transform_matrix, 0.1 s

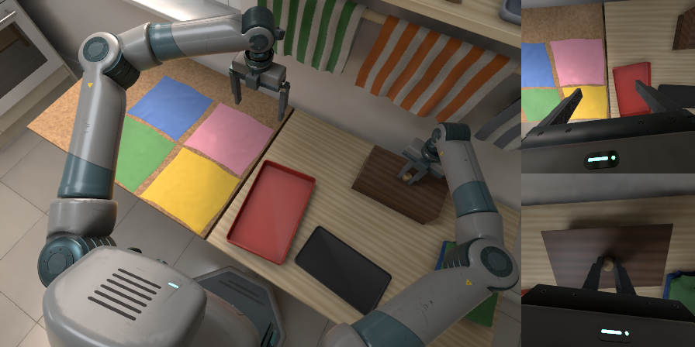R 746 -388 870, 0 0 -100, -28 -96 0, 27. L 633 117 1095, 0 0 -100, 0 -100 0, 128. Base. Camera 151 -128 1779, 39 19 -90, 44 -90 -1
right matrix: 0.959 -0.284 0.000 0.746 -0.284 -0.959 0.002 -0.388 -0.001 -0.002 -1.000 0.870; gripper: 0.027
left matrix: 1.000 0.002 -0.002 0.633 0.002 -1.000 0.002 0.117 -0.002 -0.002 -1.000 1.095; gripper: 0.128
base: 0.000 0.000 0.000

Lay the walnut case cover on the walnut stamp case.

right matrix: 0.959 -0.284 0.001 0.746 -0.284 -0.959 0.001 -0.388 0.000 -0.001 -1.000 0.861; gripper: 0.000
left matrix: 1.000 0.002 -0.001 0.633 0.002 -1.000 0.001 0.117 -0.001 -0.001 -1.000 1.095
